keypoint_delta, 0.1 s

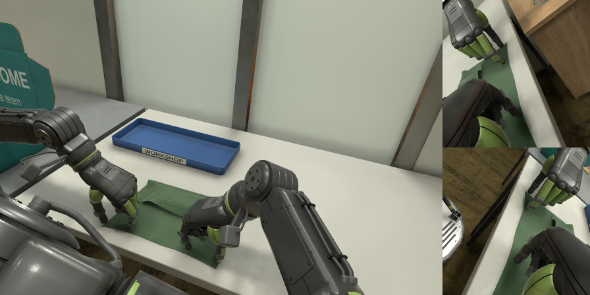R -6 484 407, 0 100 1, -89 0 45, 31, tips 15 15 124, 15 78 125, 7 44 74, -10 40 66, -22 39 59. L -187 484 473, 1 100 1, -97 1 25, 31, tips 15 -15 124, 15 -78 125, 7 -44 74, -10 -40 66, -21 -39 59. Base. Camera 499, 3 52 85, 100 -6 0

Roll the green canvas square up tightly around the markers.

R501502499495500502503500498t501505500i500495500m500500500r500500500l501501499 L500503500503499498495499500t501495500i500505500m500500500r500500500l500500499 B500500500
